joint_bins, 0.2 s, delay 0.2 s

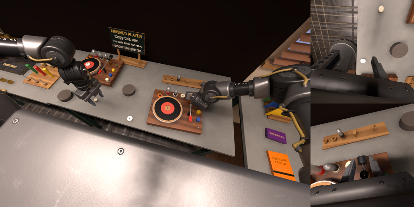R joints 80 16 -125 97 -35 -56 -24, 595 -121 114, 70 4 -71, 6 -100 0, 38. L joints 102 67 -120 133 -73 -9 52, 347 405 223, -1 0 -100, 98 -20 -1, 53. Torso joints 874. Base. Camera 113 17 752, 48 12 -87, 25 -97 0

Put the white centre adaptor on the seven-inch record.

138 144 133 153 94 144 160 87 106 101 123 116 143 110 116 130 128 128 128 128
